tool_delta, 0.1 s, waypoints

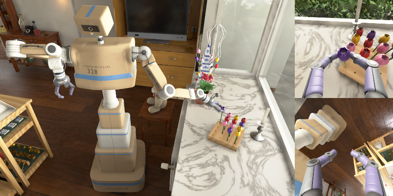R -527 675 1041, -5 99 15, -80 5 -60, 36, tips 0 -27 146, 0 26 147. L 546 929 1187, 83 55 -8, -10 0 -100, 25, tips 0 21 146, 0 -21 146. Base. Camera 1110, -1 56 83, 100 2 0

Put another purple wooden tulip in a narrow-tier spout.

R501500500500501500499t500499500i500500500 L532515461500500499486t500489496i500515495 B500500500
